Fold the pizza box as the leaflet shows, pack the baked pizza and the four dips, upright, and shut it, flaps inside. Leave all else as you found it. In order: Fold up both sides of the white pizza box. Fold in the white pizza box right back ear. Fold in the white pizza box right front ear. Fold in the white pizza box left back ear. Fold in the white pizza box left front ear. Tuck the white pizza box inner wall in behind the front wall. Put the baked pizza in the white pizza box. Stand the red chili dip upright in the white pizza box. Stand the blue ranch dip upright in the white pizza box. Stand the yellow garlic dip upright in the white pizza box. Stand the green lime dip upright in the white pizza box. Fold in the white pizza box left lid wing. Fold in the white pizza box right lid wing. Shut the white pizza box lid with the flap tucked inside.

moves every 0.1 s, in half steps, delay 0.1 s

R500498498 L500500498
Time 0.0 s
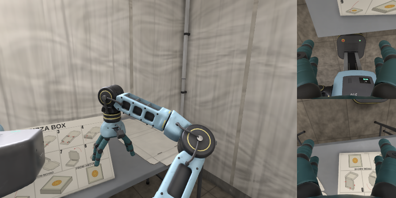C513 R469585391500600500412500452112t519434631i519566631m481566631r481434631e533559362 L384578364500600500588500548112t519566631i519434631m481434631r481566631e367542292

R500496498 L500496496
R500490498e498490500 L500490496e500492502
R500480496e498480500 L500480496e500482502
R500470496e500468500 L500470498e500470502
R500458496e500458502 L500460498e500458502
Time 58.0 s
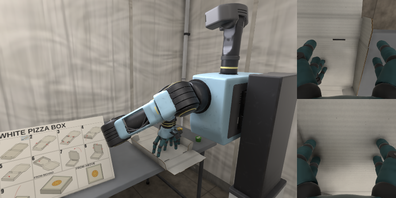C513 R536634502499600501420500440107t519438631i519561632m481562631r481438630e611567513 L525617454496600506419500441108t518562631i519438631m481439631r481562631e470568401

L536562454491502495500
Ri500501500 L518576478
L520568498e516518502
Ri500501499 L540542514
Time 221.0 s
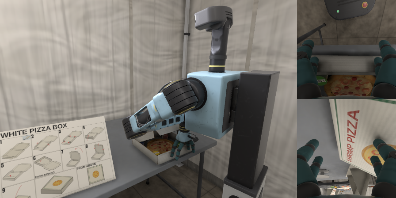C513 R515607528469590471556493418096t519443631i519555631m481557631r481443631e608546540 L549627466499600501417500444112t519566632i519434631m481435631r481566631e485572425

R507536487481500486500i500501500 L518462474506500503500m500499500r500501500
R507540485479500486500i500501500 L509458485
R507542487481500486500 L500456498
R507542487483500488500i500502500 L491458511
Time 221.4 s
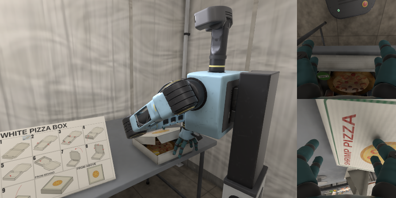C513 R516613526476589460555479419096t519443631i519555632m481557631r481443631e605549540 L552621463497600505417500444112t519566632i519434631m481434631r481566631e485572426

R507536489487500489500i500502500 L486464519
R505524491491500495500i500502500 L482478526
Ri500502500 L479494528
L477504530
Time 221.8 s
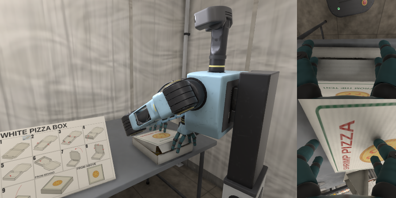C513 R517618524481586453554470422098t519443631i519557631m481557631r481443631e601552538 L549616466497600504417500444112t519566632i519434631m481434631r481567631e484570428

Ri500501499 L477510530
R502504496504500502500 L482514522
R501510494506500503500 L491518511r500499500
R501512494507500505500 L498516498m500501500
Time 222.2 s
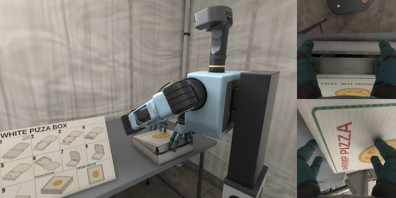C513 R517619524480586454554470421099t519442631i519557631m481557631r481443631e601552538 L546618471497600504417500444112t519566632i519434631m481433631r481566631e484569428

R503512494507500505500 L503512492r500499499
R501512494507500505500 L507506489
R503510494506500503500i500500501 L507500487
R502506496506500503500i500499501 L507498489
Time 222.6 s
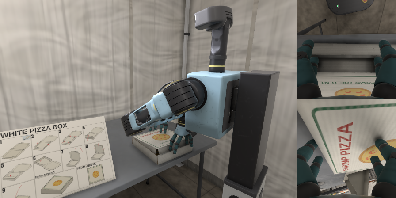C513 R517620524479587456555474421100t519442631i519559630m481557631r481443631e602553538 L547620470497600504417500444112t519566632i519434631m481435631r481565631e484570427

Re502494502 Lr500501500
Ri500498501 Lm500499500
hold
Ri500497501
